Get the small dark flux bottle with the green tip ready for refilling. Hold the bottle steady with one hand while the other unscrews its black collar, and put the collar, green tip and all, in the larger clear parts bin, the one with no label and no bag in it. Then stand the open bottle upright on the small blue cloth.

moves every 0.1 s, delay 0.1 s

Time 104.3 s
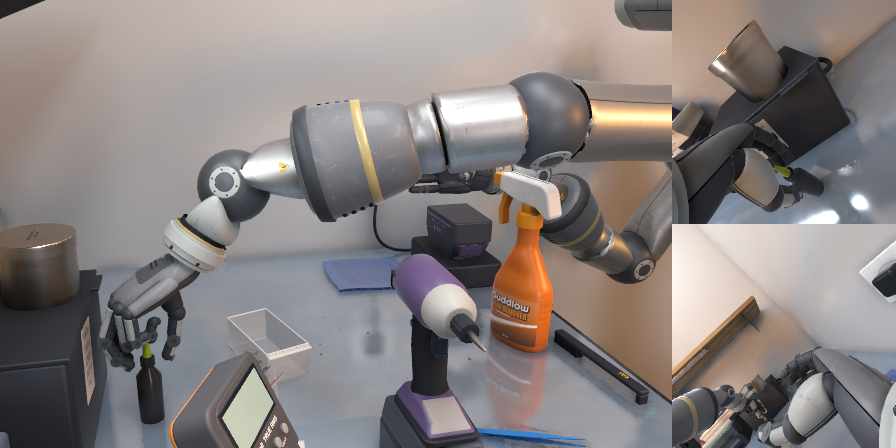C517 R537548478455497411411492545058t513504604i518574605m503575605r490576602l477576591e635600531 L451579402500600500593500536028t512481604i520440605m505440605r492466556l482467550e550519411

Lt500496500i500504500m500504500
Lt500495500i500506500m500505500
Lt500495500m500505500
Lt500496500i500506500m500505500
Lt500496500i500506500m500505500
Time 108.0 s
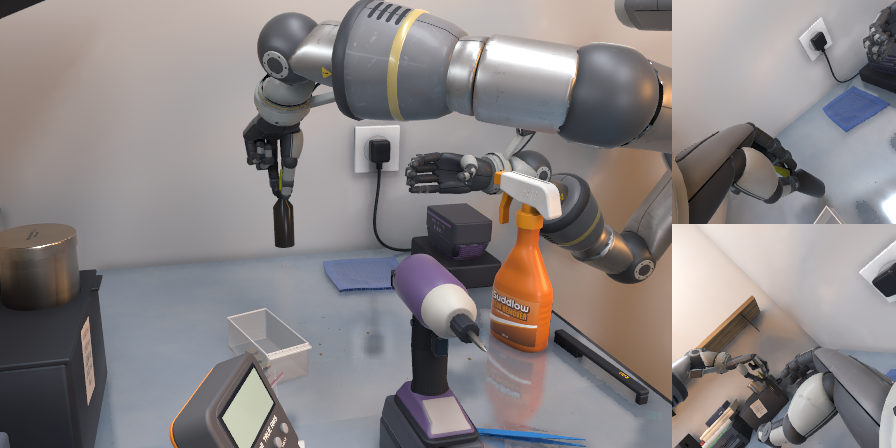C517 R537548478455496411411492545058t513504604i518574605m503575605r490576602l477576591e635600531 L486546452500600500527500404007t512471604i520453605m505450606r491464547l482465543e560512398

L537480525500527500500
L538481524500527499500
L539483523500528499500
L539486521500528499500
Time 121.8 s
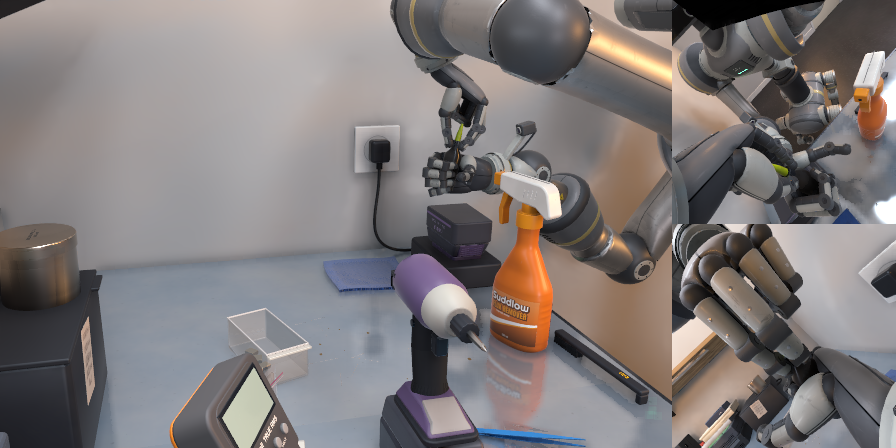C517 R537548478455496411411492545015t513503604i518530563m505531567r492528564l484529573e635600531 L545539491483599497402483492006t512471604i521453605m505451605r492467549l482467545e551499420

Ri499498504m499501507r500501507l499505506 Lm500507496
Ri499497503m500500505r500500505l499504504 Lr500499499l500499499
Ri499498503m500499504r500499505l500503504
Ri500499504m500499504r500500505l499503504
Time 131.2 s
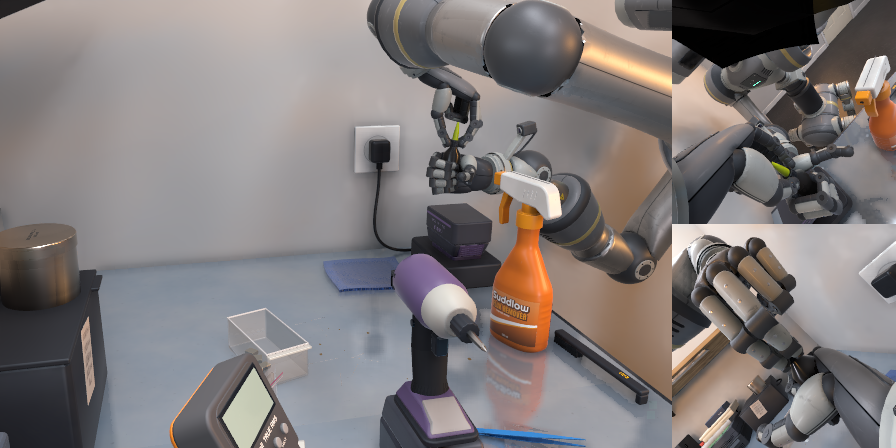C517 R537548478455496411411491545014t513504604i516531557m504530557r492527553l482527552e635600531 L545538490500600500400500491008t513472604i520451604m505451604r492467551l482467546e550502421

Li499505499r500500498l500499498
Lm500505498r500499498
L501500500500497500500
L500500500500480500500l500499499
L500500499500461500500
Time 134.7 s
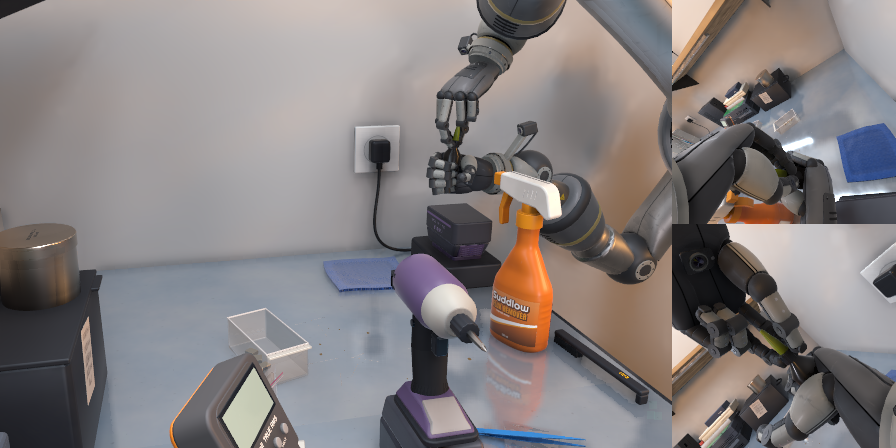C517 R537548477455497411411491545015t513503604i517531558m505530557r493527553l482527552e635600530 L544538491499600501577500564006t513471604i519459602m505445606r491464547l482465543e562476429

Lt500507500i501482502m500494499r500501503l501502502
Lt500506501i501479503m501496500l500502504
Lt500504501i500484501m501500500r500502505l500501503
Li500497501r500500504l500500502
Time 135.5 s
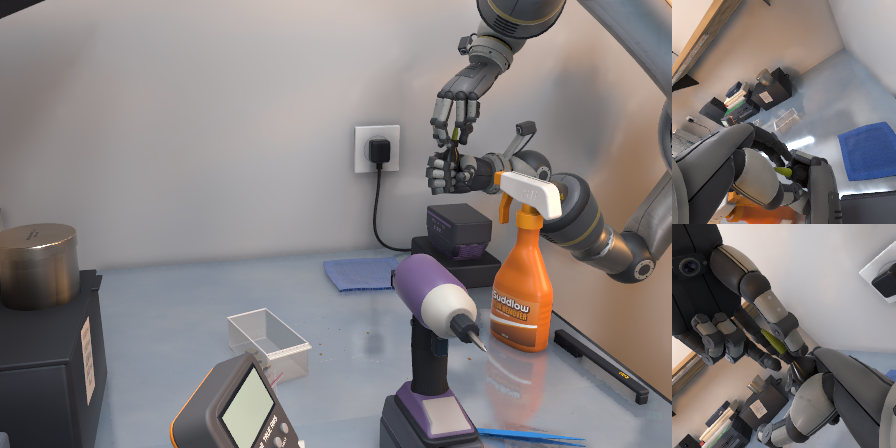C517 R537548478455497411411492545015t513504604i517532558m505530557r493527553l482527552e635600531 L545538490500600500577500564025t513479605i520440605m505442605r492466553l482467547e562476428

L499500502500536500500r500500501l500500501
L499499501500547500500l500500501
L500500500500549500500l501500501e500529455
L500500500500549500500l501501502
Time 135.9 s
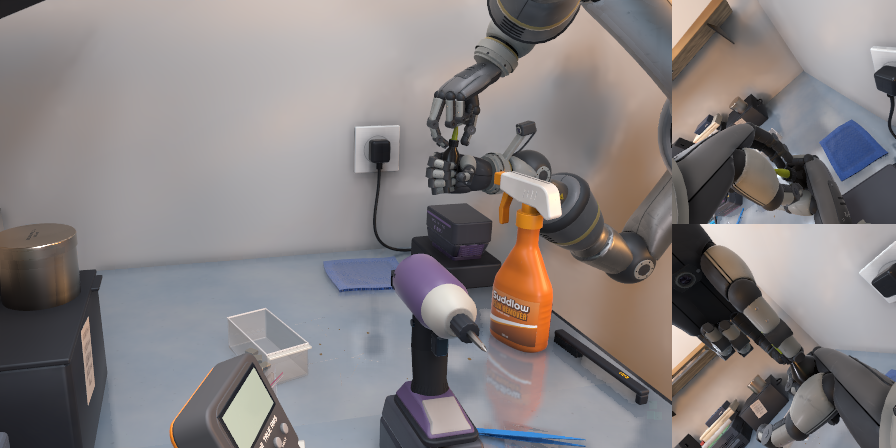C517 R537548478455497411411492545015t513504604i517532558m505530557r493527553l482527552e635600531 L544538491500600500597500523025t513479604i520442605m505442605r492466555l481467548e563480418

L500500500500549500500l501500501
L501500500500549500500l500500501
L500500500500548500500
L499500500500548500500e504531478
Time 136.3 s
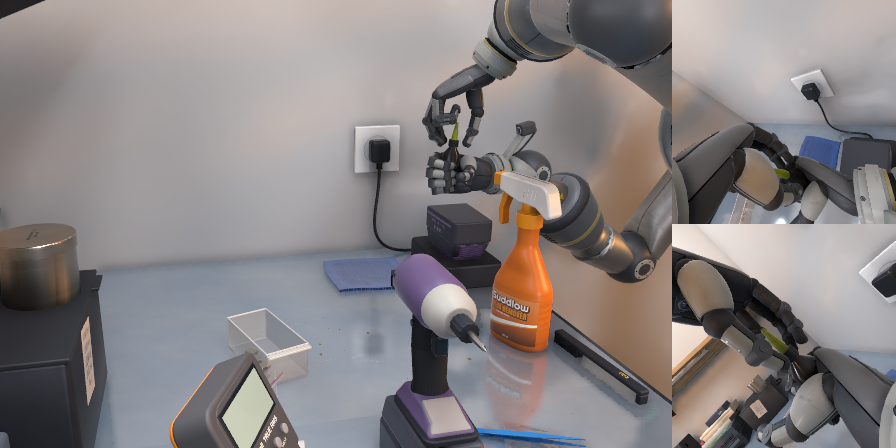C517 R537548478455497411411492545015t513504604i517532558m505530557r493527553l482527552e635600531 L545538491500600500587500451025t513479604i520442605m505442605r492466555l482467550e565495399

L500500500500548500500
L500501500500547501500
L500500500500546501500
L500500499499547500500
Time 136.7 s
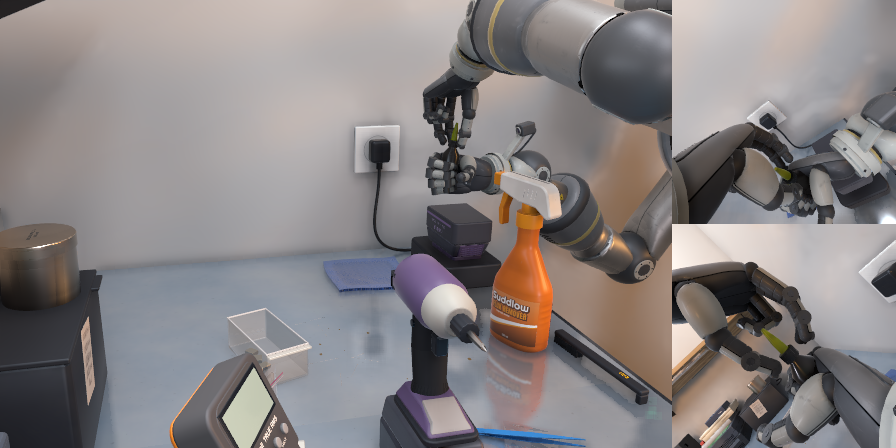C517 R537548478455497411411492545015t513504604i517532558m505530557r493527553l482527552e635600531 L544538491500600500532500405025t513479604i520442605m505442605r492466555l482467550e566506393

L500500500500549500500e485500517
L500501500500550500500
L500501500500549500500
L500499501501549500500
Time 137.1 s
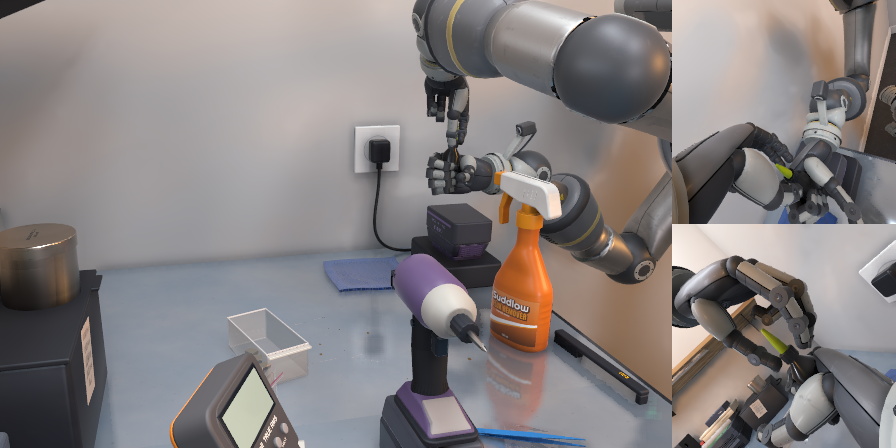C517 R537548478455497411411492545015t513504604i517532558m505530557r493527553l482527552e635600531 L544538491500600499461500408025t513479604i520442605m505442605r492466555l482467550e560506399

L500499500501549500500
L500501500500549501500e483496537
L500501500500549501500
L500500500500536500500
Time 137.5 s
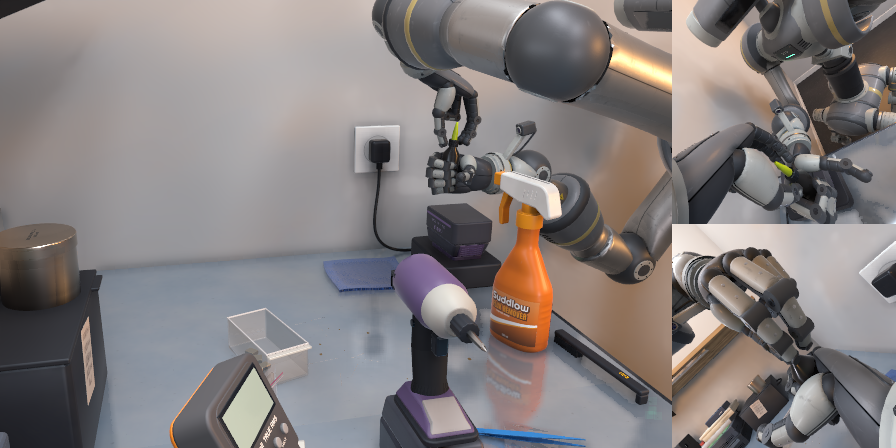C517 R537548478455497411411492545015t513504604i517532558m505530557r493527554l482527552e635600531 L544538491500600500409500460025t513479604i520442605m505442605r492466555l482467550e552503414

L500500500500516500500
hold
hold
Li500499500
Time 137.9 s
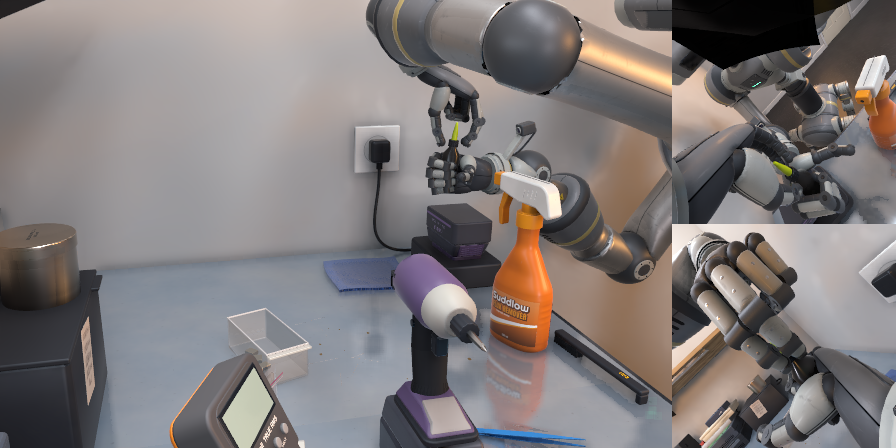C517 R537548478455497411411492545015t513503604i517532558m505530557r493527553l482527552e635600531 L544538491500600500400500492025t513479604i520442605m505442605r492466555l482467550e550502421

Lt500496500i500503500m500504500
L500500500t500495500i500504500m500505500
Lt500495500m500505500
Lt500496500i500504500m500505500
Lt500496500i500504500m500505500
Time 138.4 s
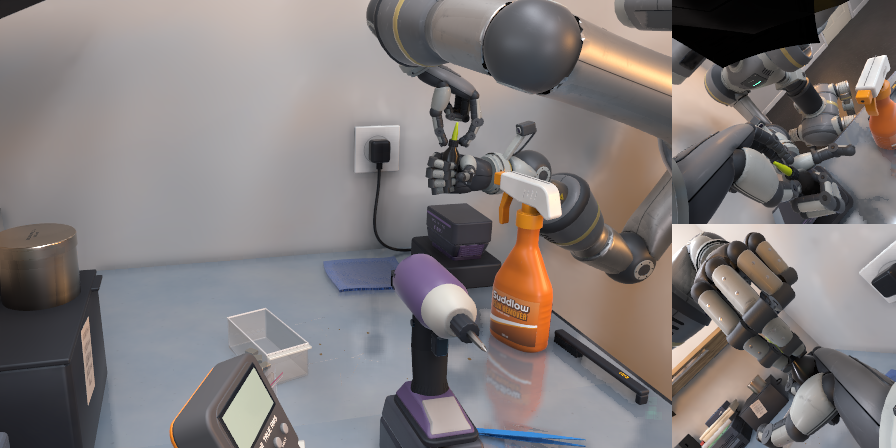C517 R537548478455497411411492545015t513504604i517532558m505530557r493527553l482527552e635600531 L544538491500600500400500491017t513475604i520445605m505446605r492466555l482467550e550502421

Lt500496500i500504500m500505500
Lt500501500i500504500m500505500
Li500505500m500505500
Li500499500
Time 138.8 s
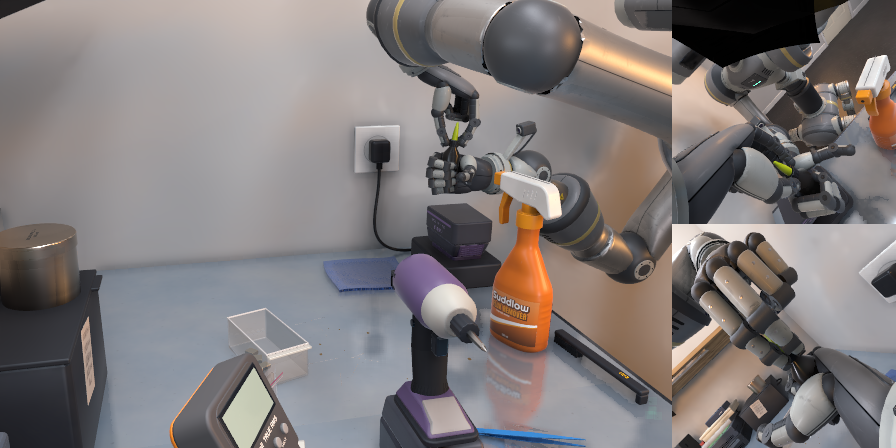C517 R537548478455496411411492545015t513504604i517532558m505530557r493527553l482527552e635600531 L544538491500600500400500491010t513473605i520449605m505452606r492466555l482467550e550502421

Lt500491498i499501499m500502499
Lt501484495i499503498m500503497r500500497l500500498
Lt501486496i499505498l501500498
hold
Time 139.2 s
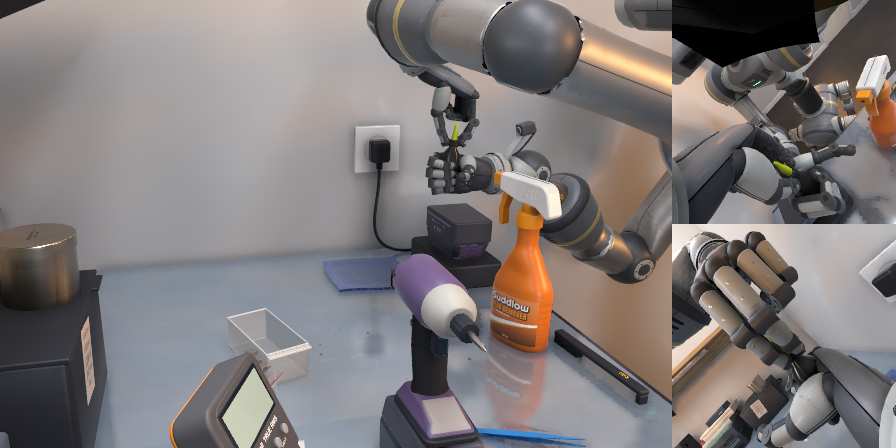C517 R537548478455496411411492545015t513504604i517532558m505530557r493527553l482527552e635600531 L544538491500600500400500491008t513472604i520450605m506453606r492466555l482467550e550502421

Lt501490497m499504498r500500498l501499498
L500500500500487500500r500500498
L500500500500467500500t502490497r500500498l500500498
L501499499500455500500
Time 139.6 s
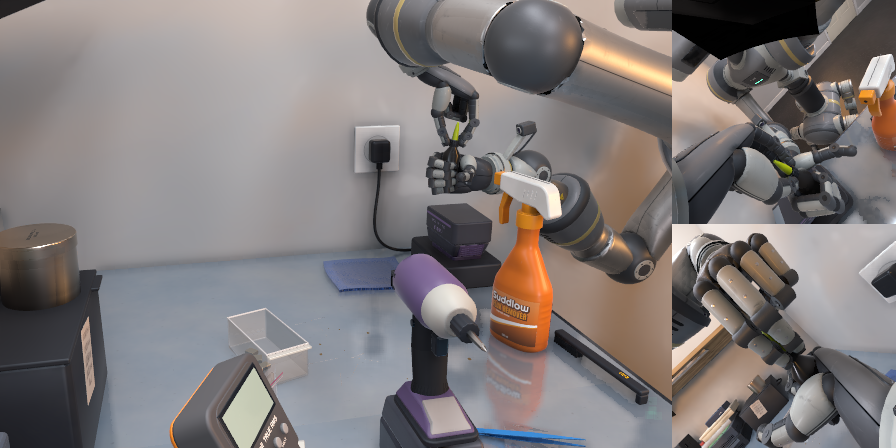C517 R537548478455496411411492545015t513504604i517532558m505530557r493527553l482527552e635600531 L544538491500600500401500483007t512471604i520450605m505453605r492466552l483466547e551502420

L501499499500451500500t503489497i499506498m500504498r500500498l500500498
L500500500500451500500t505488496i499506498m500505498r500500498
L500500500500451500500t507487496i499507498r500500498l500500498e518509466
L501499500500451500500t508487496m500505498r500499498l500499498
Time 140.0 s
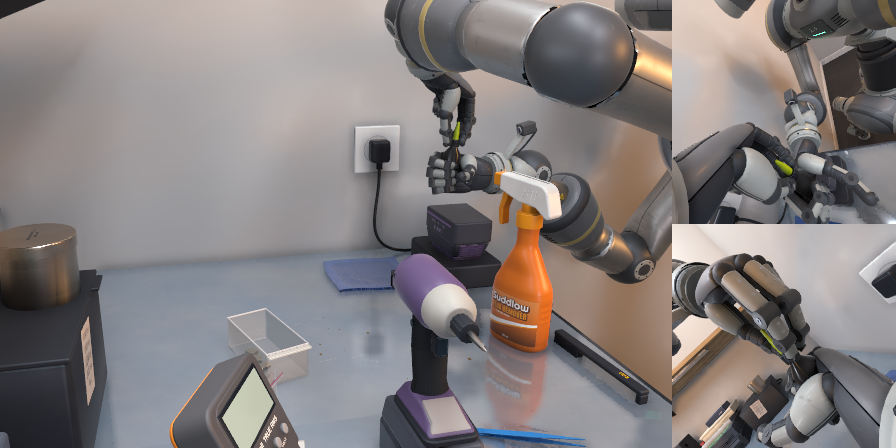C517 R537548478455497411411491545015t513504604i517532558m505530557r493527553l482527552e635600531 L544538491500600500437499422005t509470604i520450605m505454604r492466550l482466545e557504404

L501499500500451500500i498508497m500503499
L501500500500452500500t509488496
L501500500501453500500i497509497m500500499r499499499
L501499500500453500500t506489496i498507498m500502499e505495496
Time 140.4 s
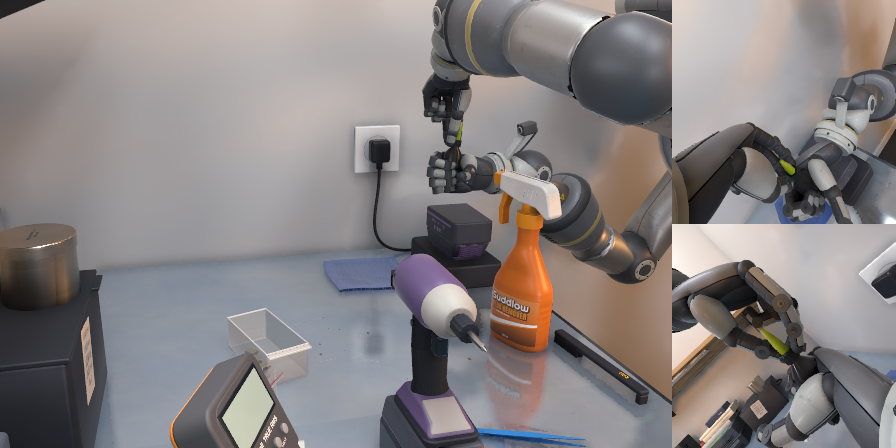C517 R537547478455496411411491545014t513504604i517531558m505530557r493527553l482527552e635600531 L544538491500600499506499400000t508467603i520451605m505458603r492465548l482465543e565506394

L502499501500453500500
L502500501500453501500
L501500501499452501500
L501499501499451500500t507491497
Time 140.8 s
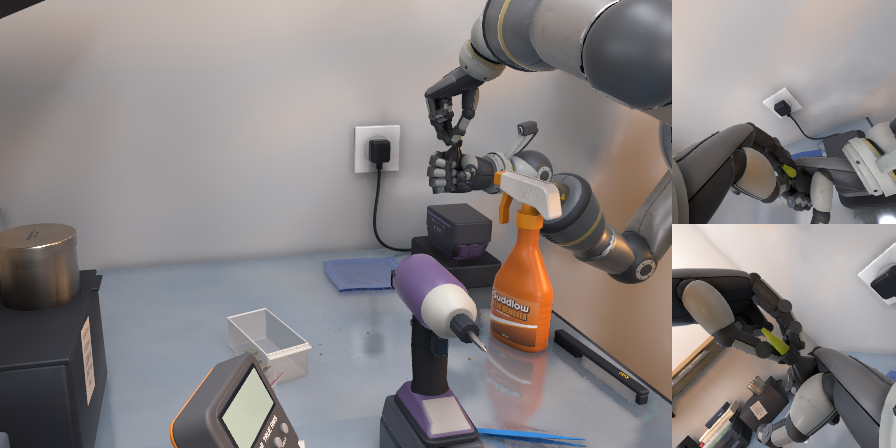C517 R537547478455496411411491545014t513504604i517531557m505530557r493527553l482527552e636600531 L544538491500600501570500429000t506465602i519453605m505457604r491464547l482465543e566501395

L501499501500451500500m499505498e495462538
L501499501499451501500
L501499501499451500500e496466549
L502499502499451500500t507493498
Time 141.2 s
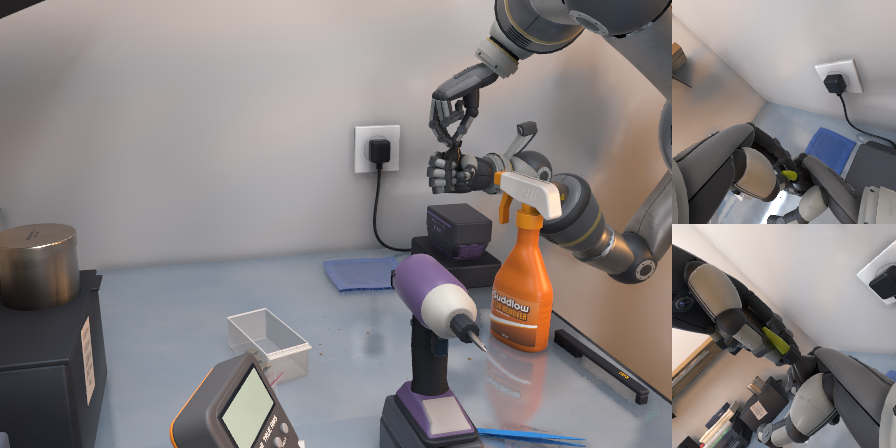C517 R537548479455496411411491545015t513504604i517531557m505530557r493527554l482527552e636600531 L544538491501600501600499496000t507462601i519455604m505455605r491464547l482465543e564485410

L501499502499451500500i500503499
L501499502499460501500
L501499503499479501500m500508496e498495521
Li499504499
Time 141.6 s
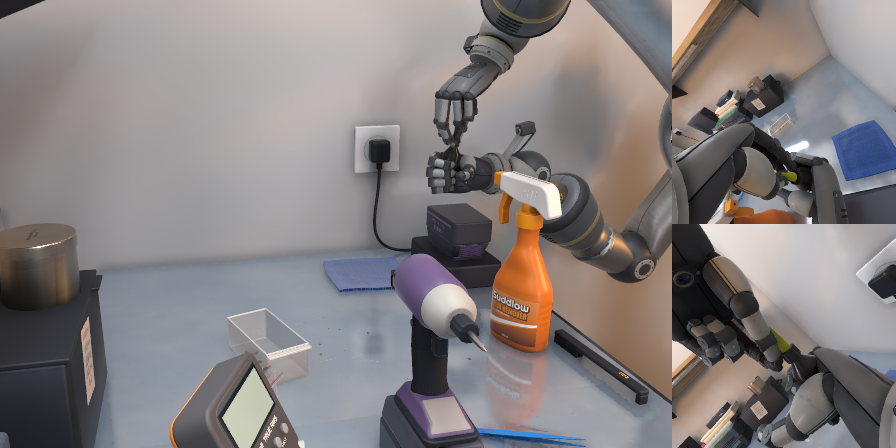C517 R537548479455495411411492545015t513504604i517532557m505530557r493527554l482526552e636600532 L544538491500600501580499560000t507460600i519455604m504453605r491464547l482465543e564474427

R499500495502500500500
hold
Lm500509496
L500500500t506497500i500503499m500508497
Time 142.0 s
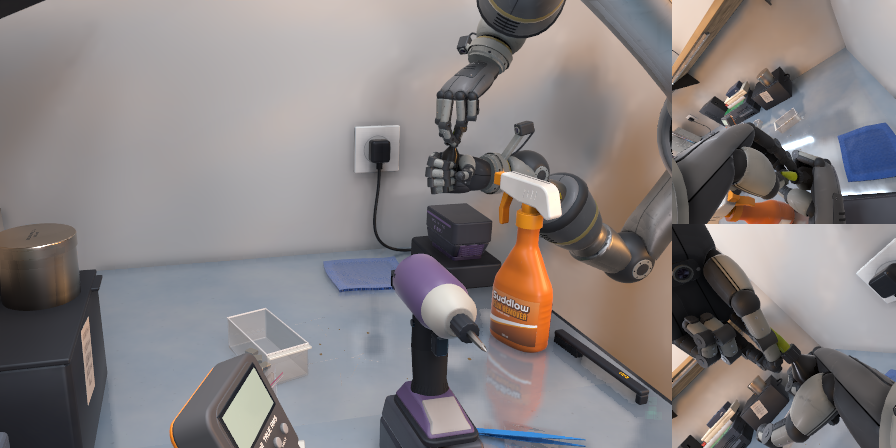C517 R537548479456495410411492544015t513504604i517532557m505530557r493527554l482526552e635600532 L544538491500600501576500565000t508459600i519455604m505453605r491464547l482465543e563475429

L501499497t505506502i500497500m500500498r500500502l500500501
L503496495t505516504i501489501m500492500r500501503l501501504
L504490495t504519503i501487501m500488500r500501505l501502505
L503484497499505500500t503520503l501502505
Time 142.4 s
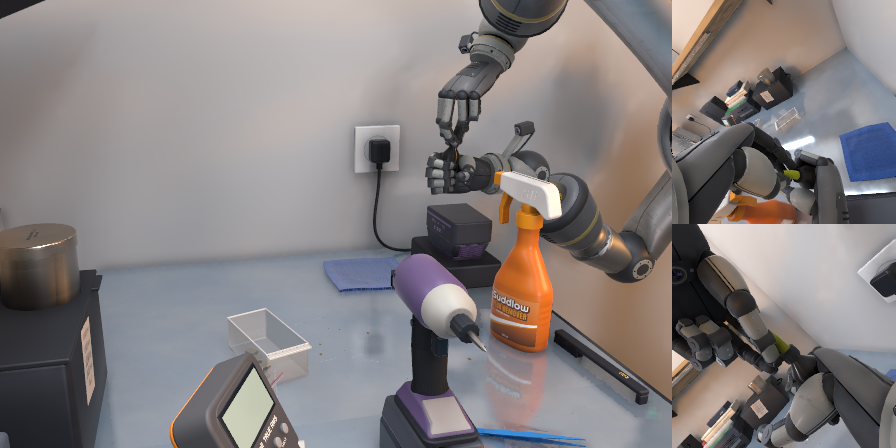C517 R537548479456496410411492544015t513503604i517532557m505530557r493527554l482527552e635600532 L545537489500600501576500565000t510463602i519452605m505452605r491465549l482466544e563475427

L502479499499514500500t501512501i500495500
L501479501499526499500t500504500r500500502
L499485503500539499500t500499500l500500501
L498492503500547500500r500500502
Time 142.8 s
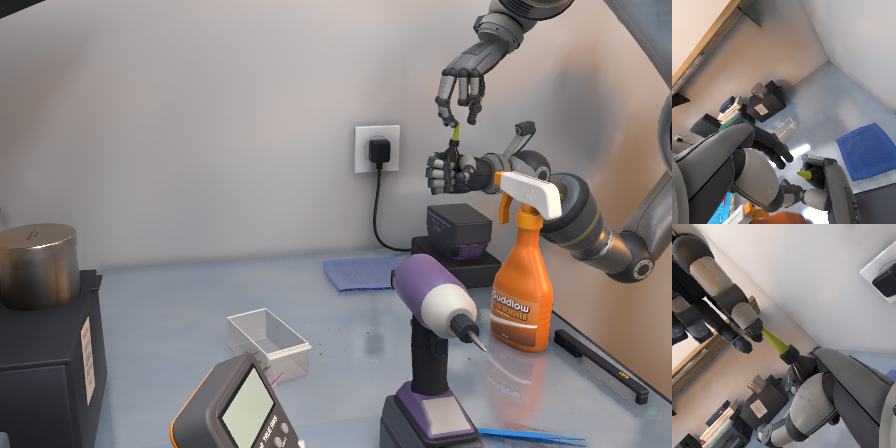C517 R537548478456497410411491544015t513504604i517532558m505530557r493527554l482527552e635600531 L546529489500600500589500546028t513482605i520442605m506441606r491466553l482468549e566474421

L498497502500550501500e497534459
L498499502500552500500
L498501501500552500500
L499501501500551500500r500501501
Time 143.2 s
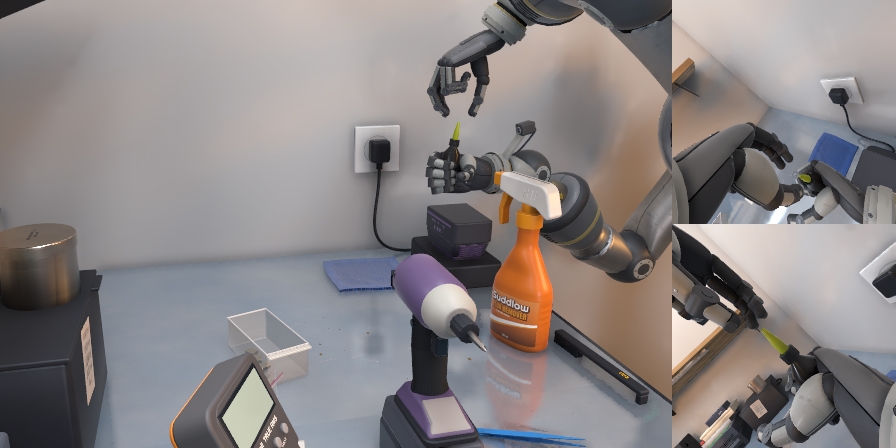C517 R537548478456497410411491544015t513504604i517532558m505530557r493527554l482527552e635600531 L545527490501600500596499473026t513480605i520442605m506441606r491466555l482468550e566488403

L499501501500551500500
L498501501500550500500e498525489
L498500500500549501500
L499500500500550501500
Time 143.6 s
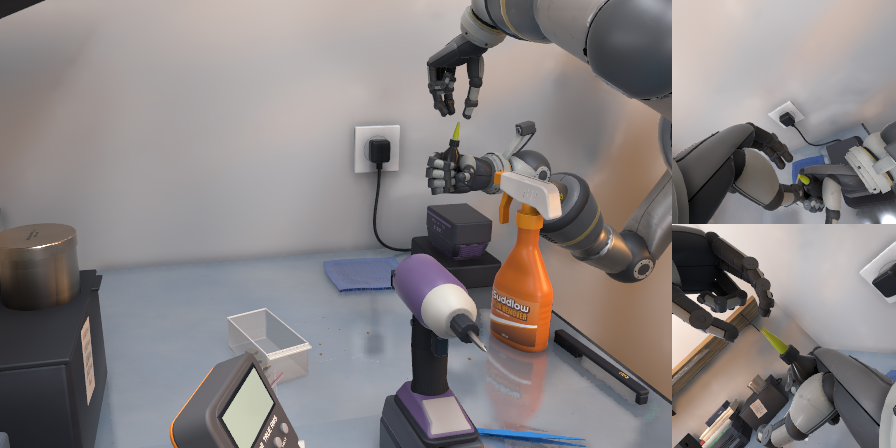C517 R537548478456497410411491544015t513503604i517532558m505530557r493527554l482527552e635600531 L545527490501600500550500413026t513480605i520442605m506441606r491467556l482468550e566501394

L500499500500550501500
L500501500500550500500e485500518
L499501501500551500500
L500501501500552500500
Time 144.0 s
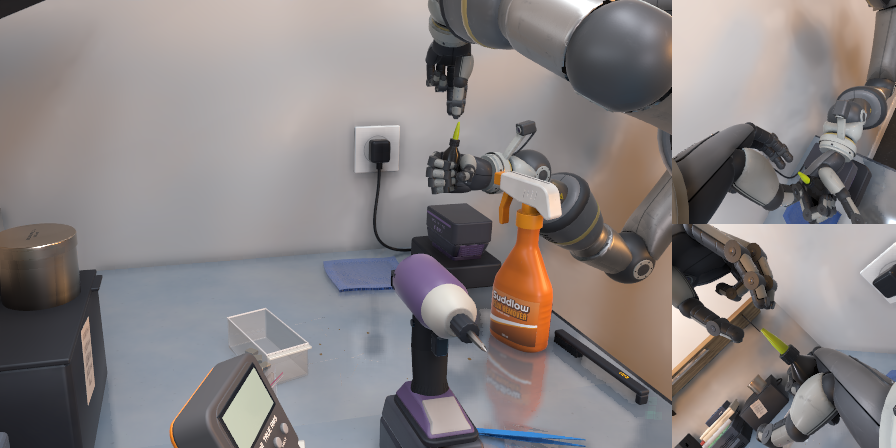C517 R537547478456497410411491545015t513504604i517532558m505530557r493527554l482527552e635600531 L544527490500600500477500403026t513480605i520442605m506441606r491467556l482468550e562503398

L501500500500553500500
L500500500500553501500e481496539
L500500500500552501500
L500500500500547500500
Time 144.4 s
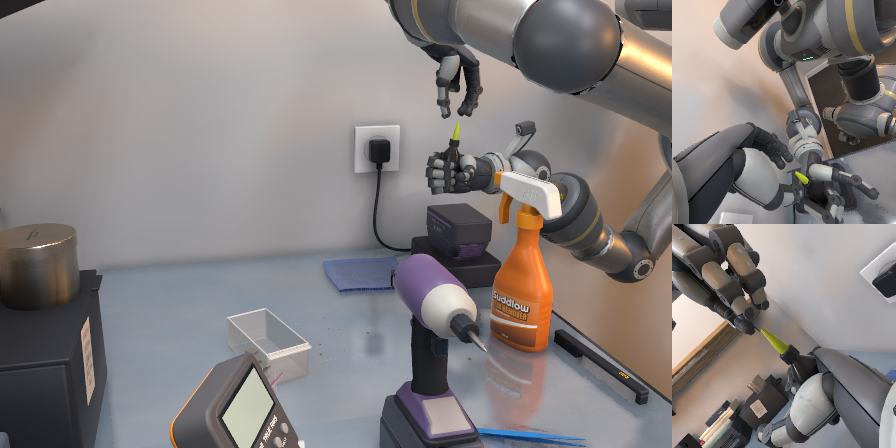C517 R537548478456497410411491545015t513504604i517532558m505530557r493527554l482527552e635600531 L544527490500600500414500449026t513480605i520442605m506441606r491467556l482468550e554501413

L500500500500528500500
hold
hold
hold
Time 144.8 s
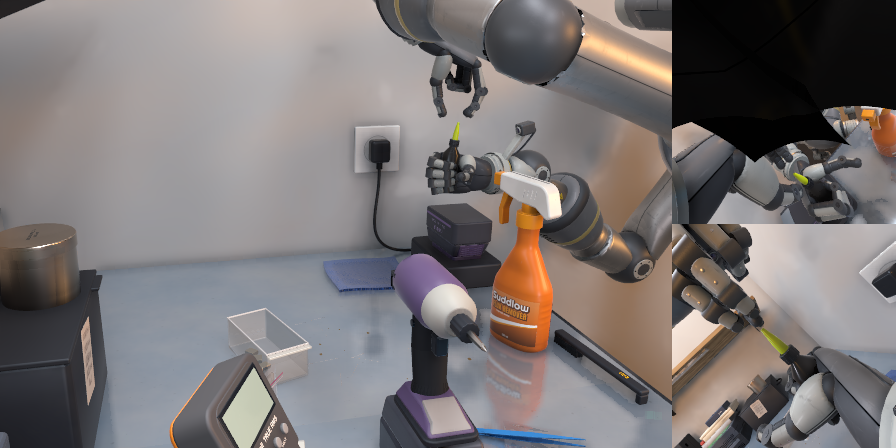C517 R537548478456497410411491545015t513504604i517532558m505530557r493527554l482527552e635600531 L544527490500600500400500492026t513480605i520442605m506441606r491467556l482468550e550500423

L502504501500500504500
L504510501500500507500
L505515501500500509500
L503519501501500508500
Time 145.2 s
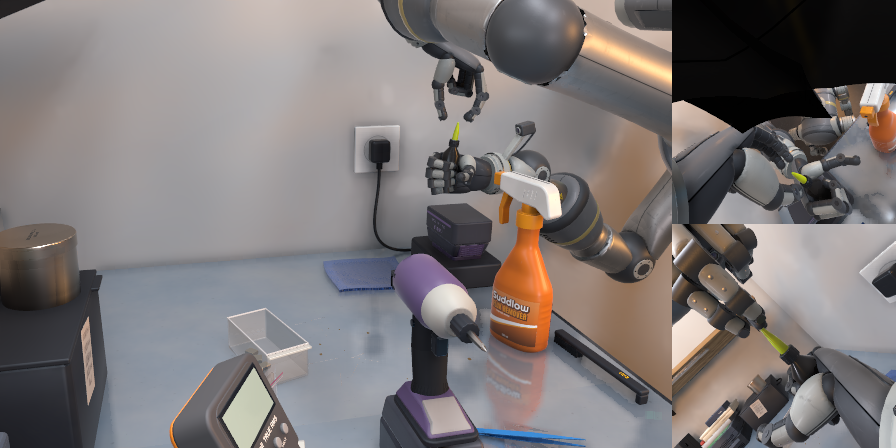C517 R537548478456497410411491544015t513504604i517532558m505530557r493527554l482527552e635600531 L545529491495600500401495492026t513480605i520442605m506441606r491467556l482468550e551500422

L501517501501500505500
L499514500
L499510500
L499506500
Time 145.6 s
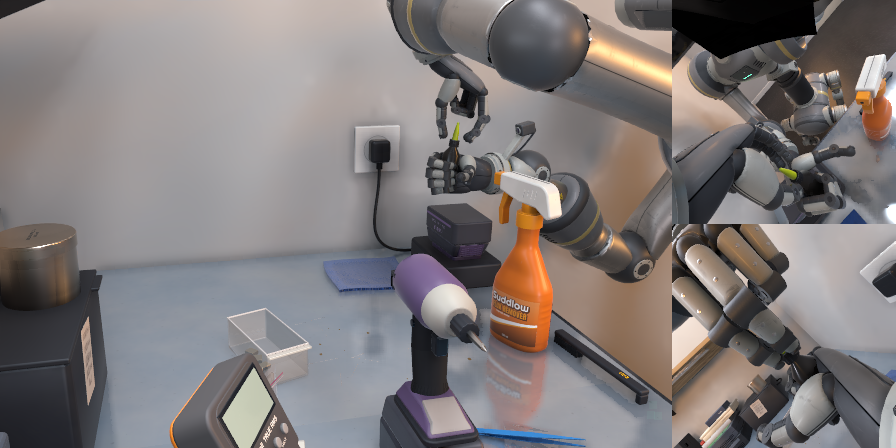C517 R537548478456497410411491544015t513504604i517532558m505530557r493527554l482527552e635600531 L545536491486599501401486492026t513480605i520442605m506441606r491467556l482468550e551501419

L500503500
L500501500
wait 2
Lt500497500i500501500m500503500
Lt500494500i500505500m500506500
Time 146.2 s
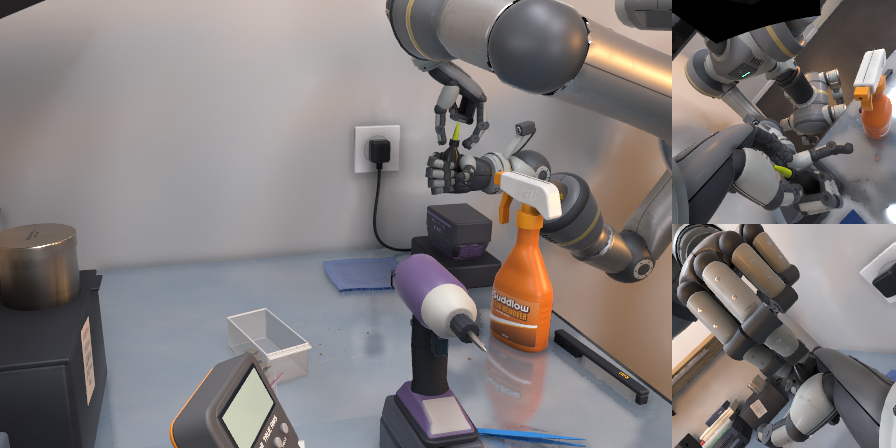C517 R537548478456497410411491544015t513504604i517532558m505530557r493527554l482527552e635600531 L545538491486599501401487492026t513480605i520442605m506441606r491467556l482468550e551502419

hold
Lt500495500i500505500m500506500
Lt500495500i500505500m500506500
Lt500499500i500505500m500506500
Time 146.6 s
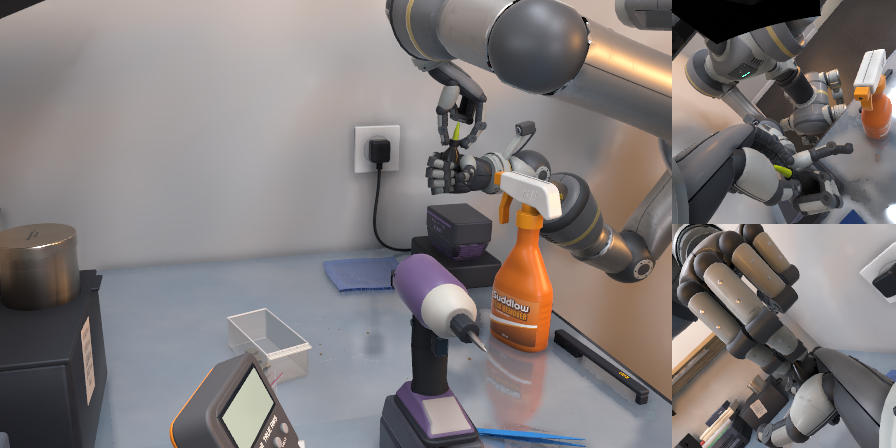C517 R537548478456497410411491544015t513504604i517532558m505530557r493527554l482527552e635600531 L545538491486599501401487492015t513475605i520446605m506447606r491467556l482468550e551502419

Li500505500
Lt500494498i500501499m500502498
Lt501487496i499502498m499503497r500500498l500499499
Lt501487496l501500498
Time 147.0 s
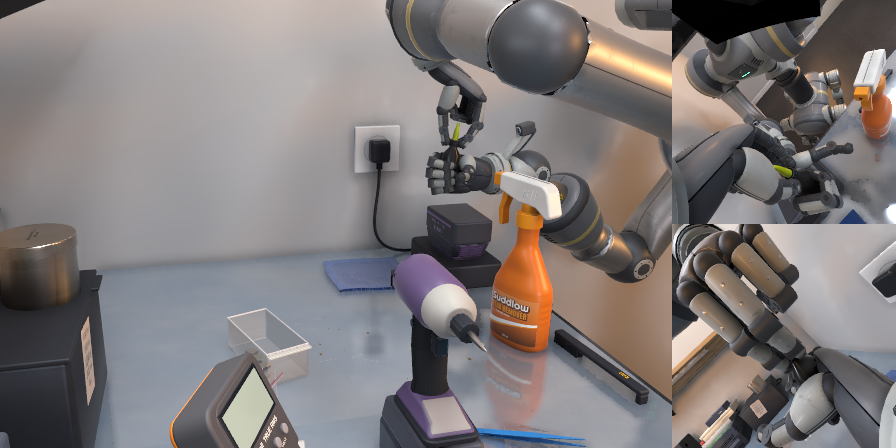C517 R537548478456497410411491545015t513504604i517532558m505530557r493527554l482527552e635600531 L545538491486599501401487492010t513474605i520451605m506452606r491467556l482468550e551502419

Lt501487496i499504499m500504498r500500497
Lt501487496i499506499m500505498l501500498
Lt501486495i499507498m500506498r500500498l501500498
Lt501484494i499507497r500500498
Lt502483494i499507497m500506497r500500498l500500498
Lr500500498l500500498
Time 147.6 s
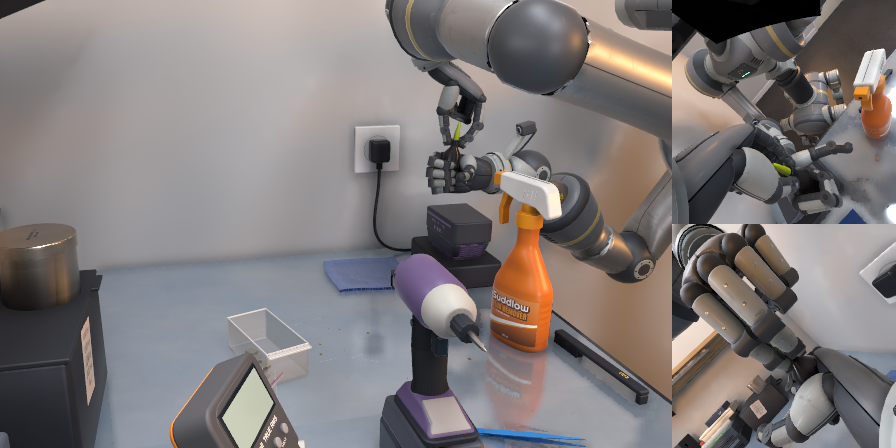C517 R537548478455497411411491545015t513504604i517532558m505530557r493527554l482527552e635600531 L545538491486599501401487492007t513471604i520451605m505453605r492467552l483467546e551502419

Lr500500498
L500500500500498500500t502480492i498509497m499507497r500500498l500499498
L500499500501492500500t503476490i498511496m499509496r500499498
L500499500502485500500t503475489
L501499500503481500500t503475489i497512495m500511495l500499499
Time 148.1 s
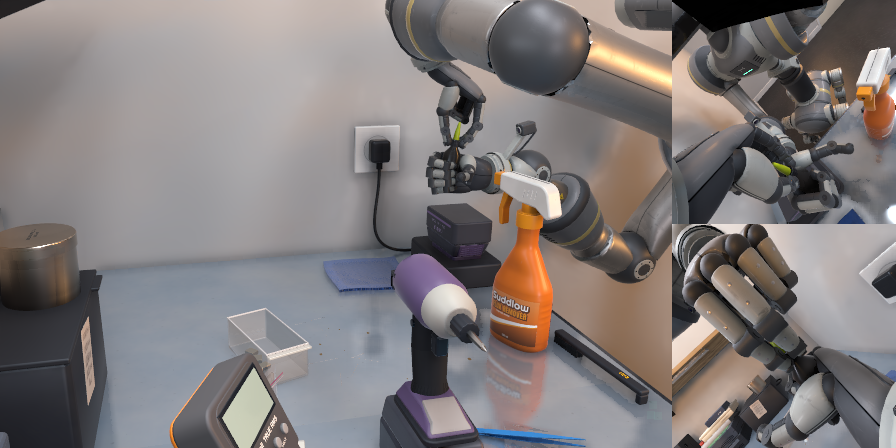C517 R537548478455497411411491545015t513504604i517532558m505530557r493527554l482527552e635600531 L545538491486599501402487486006t512471604i520451605m505453604r492467549l482466544e551502418

L501499500503480500500i497512495r500499499
L500499500502487500500
Lt506475489r500499499l500499500
hold
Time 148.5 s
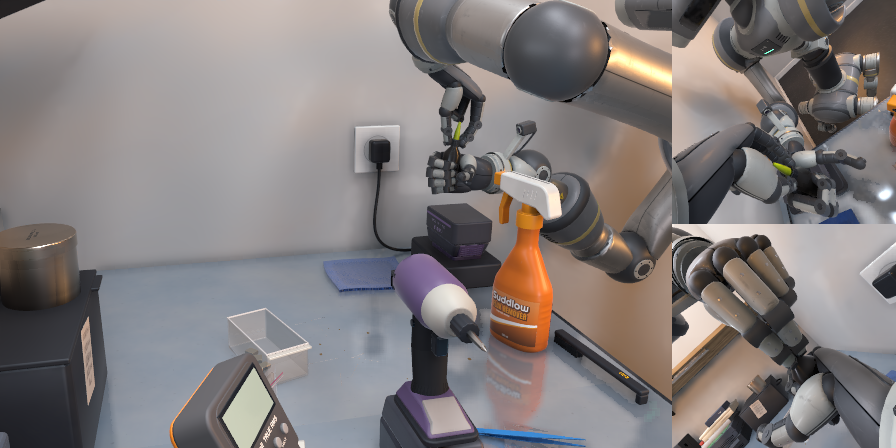C517 R537547478455497411411491545015t513504604i517532558m505530557r493527554l482527552e635600531 L545538491486599501409488461006t510470604i520451605m507453605r492465548l482465543e553503413

Lt506482493i498508497m497508496r500499499
L501499499500498500500t507481493i498509497
L501499499502485500500t507483493i499508497m498507496
L500500500503475500500t507481493i499509497m499508496e507508481
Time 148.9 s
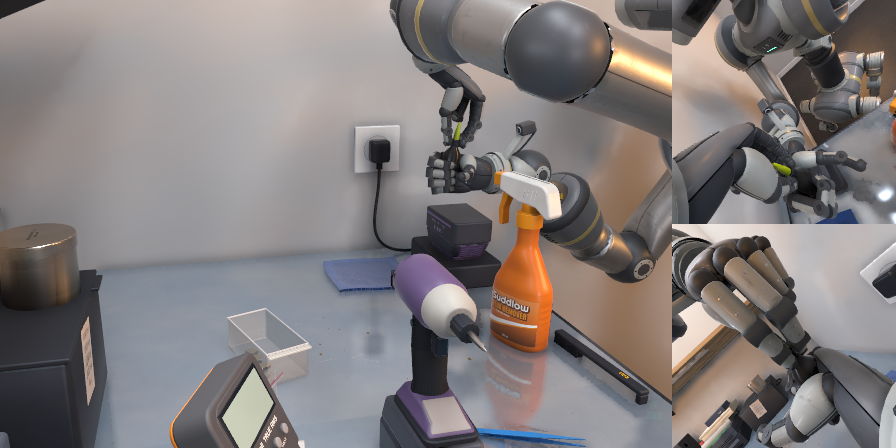C517 R537548478455497411411491545015t513503604i517532558m505530557r493527554l482527552e635600531 L545538491486599500411488457006t511471604i520451605m505453605r492464547l482465543e553503412

L500499499503482499500t507478491i498511496m500509496
L500500500501493499500t508474488i497513494m499510495
R500500501 L501499500t509474487i496514493m499511494
Lt510475488i497514494m499510495
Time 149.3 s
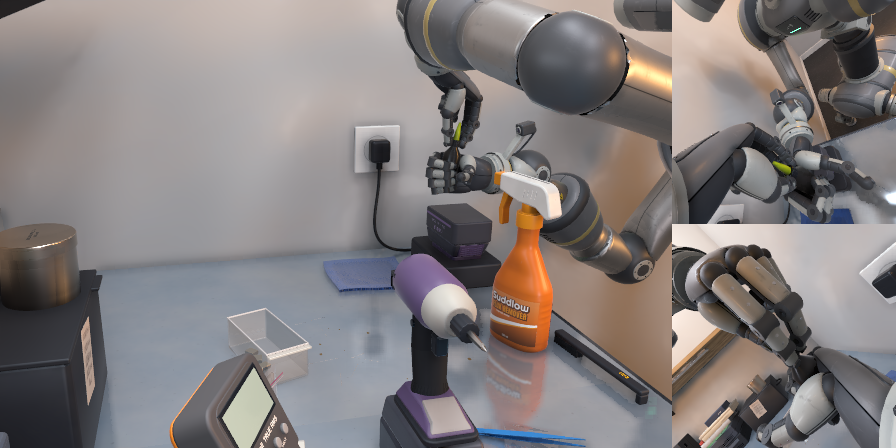C517 R537548478455497411411491545015t513504604i517532558m505530557r493527554l482527552e635600531 L545538491487599500422490438003t509469604i521451605m504455604r492464547l482465543e555505407

Lt510476489m501506497
R499501500 L500500500500498500500t511474487i497518492
L501500500501494500500t510476488m501502499
L502499499503479500500t510479490i495514494m501499501
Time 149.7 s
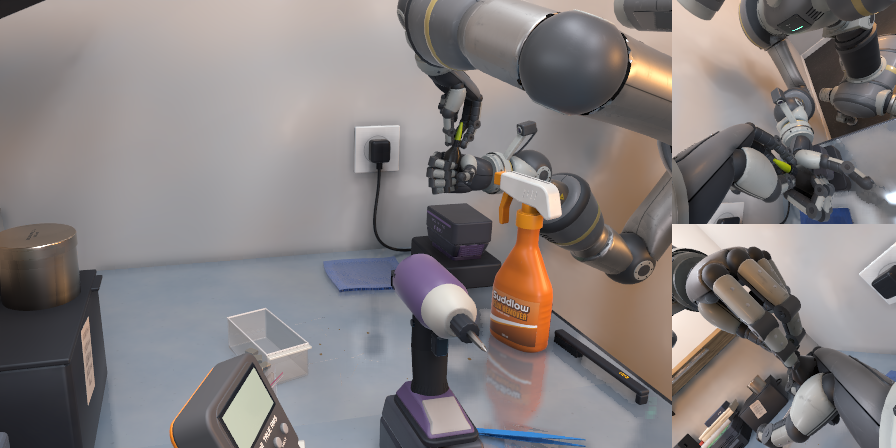C517 R537548478455497411411491545015t513504604i517531558m505530557r493527554l482527552e635600531 L544538491487599500424490436000t510467603i522450605m504460602r492464547l482465543e556505407

L502499499505466500500t510482492i496513495m501497502
L502499500504475500500t510485494i496512495m500496502
L501500500t511487495i497511496
Lt511488496
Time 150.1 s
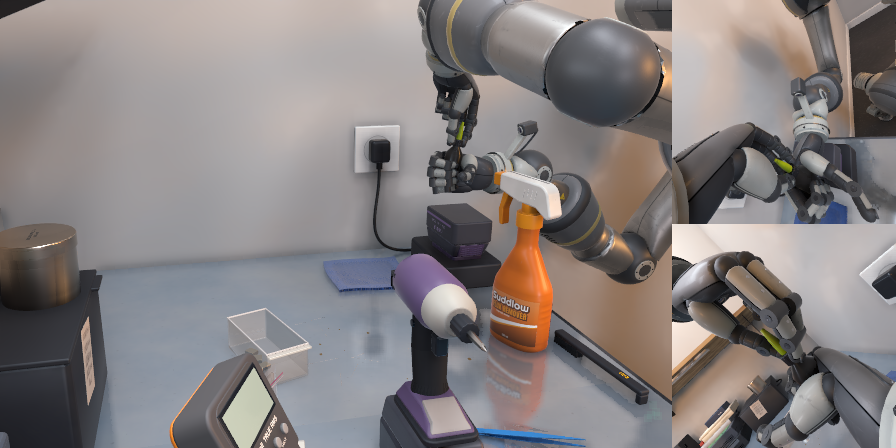C517 R537547478455497411411491545015t513503604i517531557m505530557r493527554l482527552e635600531 L545538491486599501450494414002t510467603i521449605m505457603r492464547l482465543e560507400

L501500500t511489496
L502499500500498500500t511486495i497515494
L502499500501489500500t511485494
L501500500503481500500t511483492i497516493m501500500
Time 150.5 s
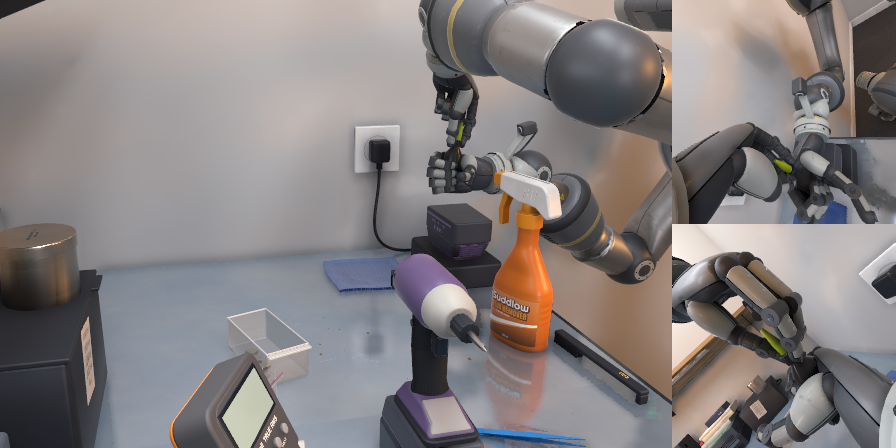C517 R537548478455497411411491545014t513504604i517531557m505530557r493527554l482527552e635600531 L545538491486599500453494412003t511468604i521449605m504457603r492464547l482465543e560507399

L501500499502486500500
L501499500t511482492m500501500
hold
Li495516493
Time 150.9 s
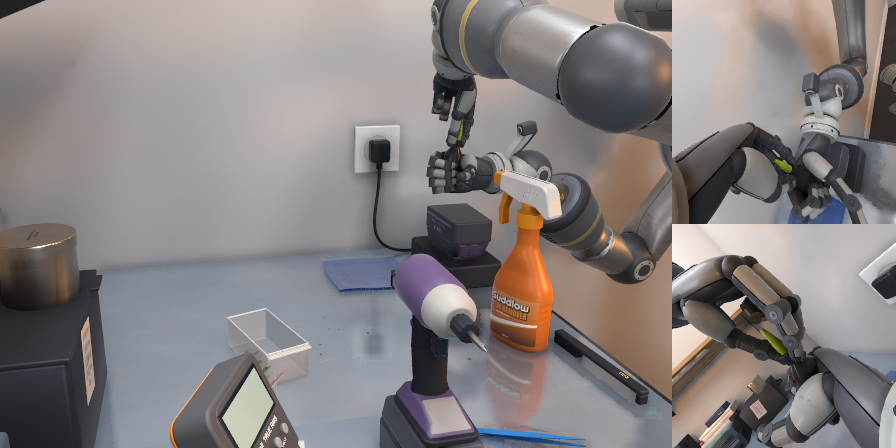C517 R537548478455497411411491545014t513504604i517531557m505530557r493527554l482527552e635600531 L545538491486599500468496405002t511468603i522450605m505456604r492464547l482465543e562508396

Lt509487495i496512495
Lt503495499i499504499
Lt501500500i501500500m500499500
Lt501501500i501499500
Li500499500m500498500
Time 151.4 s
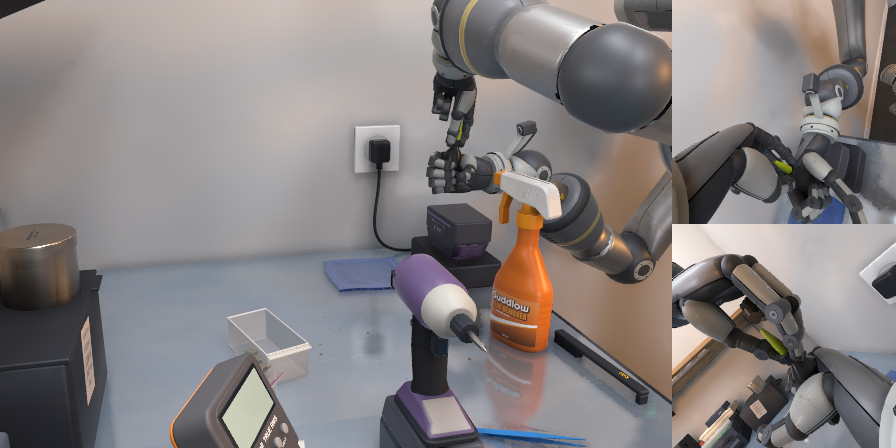C517 R537548478455497411411491545015t513503604i517531557m505530557r493527554l482527552e635600531 L545538491486599500468496405003t509469604i522450605m505457604r492464547l482465543e562508396

Lt502501500i500499500
Lt502502500i500497500m500496500
Lt502505500i499495500m501490501r500500501l500501502
Lt503506500m501488501r500501503
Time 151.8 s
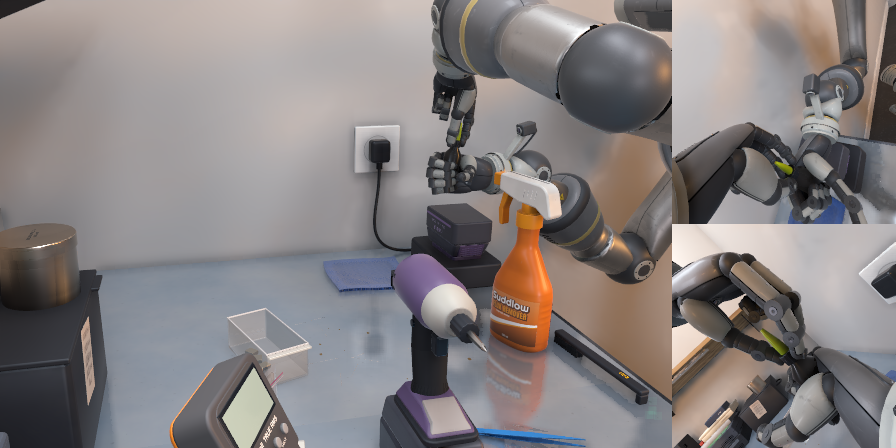C517 R537548478455497411411491545015t513504604i517531558m505530557r493527554l482527552e635600531 L545538491486599500468496405009t510472604i522447605m504454604r492464547l482465543e562508396

Lt503506500i498498500m501489501r500502506l501502505
L500500500500504500500t502502501i499501500m500496501l500500503
L500501500497521500500i499501500m500501501r500500503l500500503
L500501500494539500500r500500502l500500501
